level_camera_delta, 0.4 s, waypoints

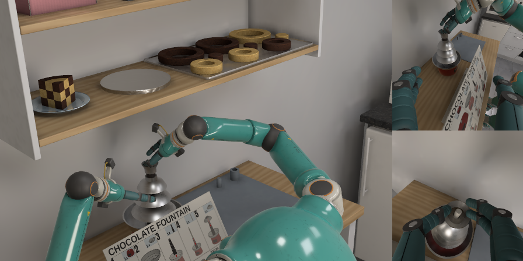R -181 792 1606, -66 63 41, 37 -21 91, 25, tips 0 -20 144, 12 23 147, -12 23 146. L -218 748 1303, 30 56 77, 93 0 -36, 126, tips 0 75 145, 12 -74 147, -12 -74 147. Base. Camera 2002, -1 40 92, 100 4 0

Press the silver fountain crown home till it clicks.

R500523502498500498509t500491502i500500500m500501500 L499500501 B500500500
